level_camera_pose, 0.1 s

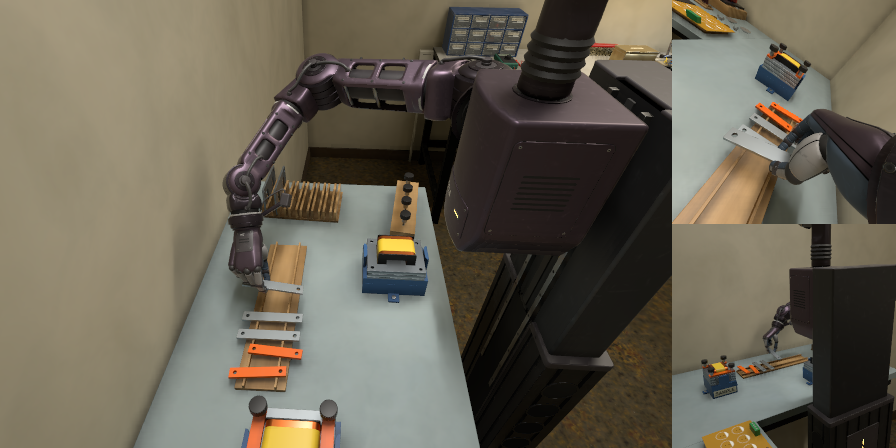R -136 584 490, 19 98 -4, -5 -4 -100, 7, tips 12 26 104, 13 53 105, 6 37 53, -8 34 48, -18 34 43. Base. Camera 662, 0 66 75, 100 -1 0
R466646372519598496495496400007t500500500i500500500m500500500r500500500l500500500 B500500500

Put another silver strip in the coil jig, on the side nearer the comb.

R466634373519598495495496400000t501514495i502487495
